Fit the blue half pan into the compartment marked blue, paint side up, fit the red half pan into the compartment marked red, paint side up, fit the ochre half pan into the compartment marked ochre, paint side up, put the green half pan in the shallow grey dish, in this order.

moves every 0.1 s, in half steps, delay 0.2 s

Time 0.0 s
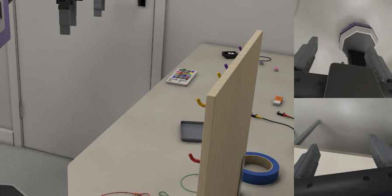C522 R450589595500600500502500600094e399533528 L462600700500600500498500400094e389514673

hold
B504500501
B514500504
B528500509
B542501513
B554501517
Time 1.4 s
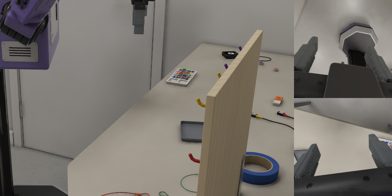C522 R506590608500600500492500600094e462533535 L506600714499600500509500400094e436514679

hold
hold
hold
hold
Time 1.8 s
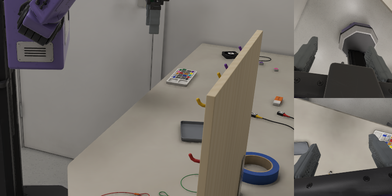C522 R511589609500600500490500600094e468533537 L510600715500600500510500401094e441514679

hold
R514516516500518500495
R521530533500540500485
R538552558500568500500
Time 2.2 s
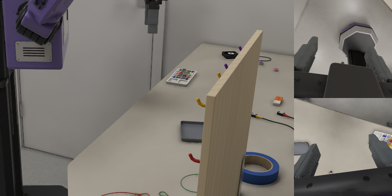C522 R511590609500600500492500600094e468533537 L510600715500600500510500401094e441514679

R551568576500588500490
R561580586500602500500
R563584591500608500490
R563586591501610498500
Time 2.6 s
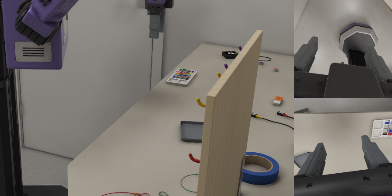C522 R518599620499600499535501594069e478533548 L510600715500600500510500401094e441514679

R563586591501610498490
R563586591502610496500e554536605
R565586592502610496490
R565584592502610496500
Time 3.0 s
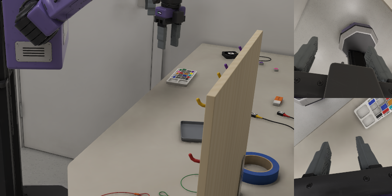C522 R528613635499600499583502556049e489538565 L510600715500600500510500401094e441514679

R563584591501610498491
R559582587501606498500
R552580577501596498500
R538574556502568496500
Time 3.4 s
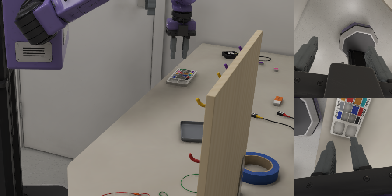C522 R538627650499600499600501497030e495547583 L510600715500600500510500401094e441514679

R524564533
R511542514
hold
hold
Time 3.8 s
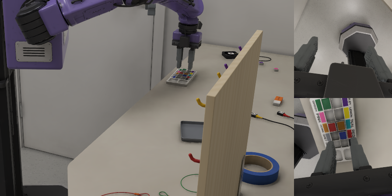C522 R543638657499600500595501468030e498557592 L510600715500600500510500401094e441514679

hold
hold
R500514500
R500528500
R500536500
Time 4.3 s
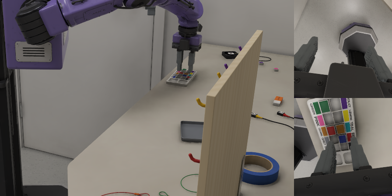C522 R544639657500600500595500468030e498557592 L510600715500600500510500401094e441514679

R500530500
R500518500
R500508500
hold
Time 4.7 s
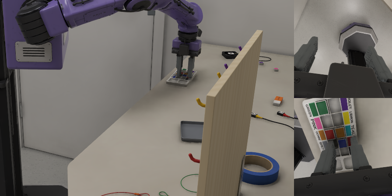C522 R544644657500600500595500468030e499560593 L510600715500600500510500401094e441514679

hold
R500500500500500500470
hold
hold
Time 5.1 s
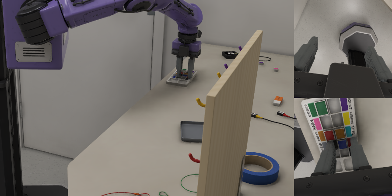C522 R544645657500600500595500468016e499560593 L510600715500600500510500401094e441514679

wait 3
R500492500
R500484500
R500474500
R496470498
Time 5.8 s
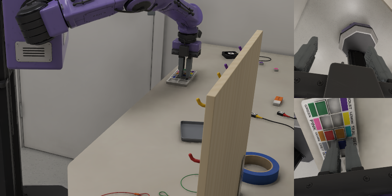C522 R544644657500600500595500468015e499560593 L510600715500600500510500401094e441514679

R484476492e493472487
R470486484e493468478
R463502481
R465512482
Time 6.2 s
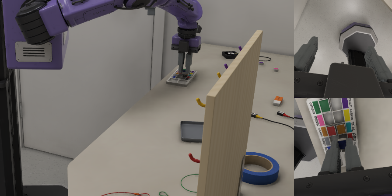C522 R542640656500600500595500468015e498556591 L510600715500600500510500401094e441514679

R478512486
hold
hold
hold
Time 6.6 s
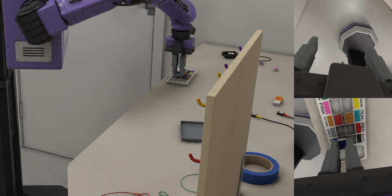C522 R537641654500600500595500468015e498554588 L510600715500600500510500401094e441514679

R500502500
R498506499
R498510499
R498512499
R500512500
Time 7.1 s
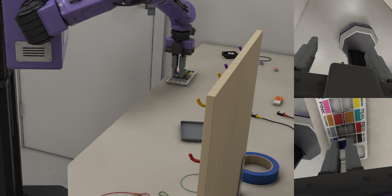C522 R537642654500600500595500468015e498554588 L510600715500600500510500401094e441514679

R500512500
R500512500
R500500500
hold
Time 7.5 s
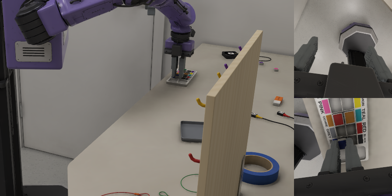C522 R537643654500600500595500468015e498555588 L510600715500600500510500401094e441514679

hold
hold
hold
hold
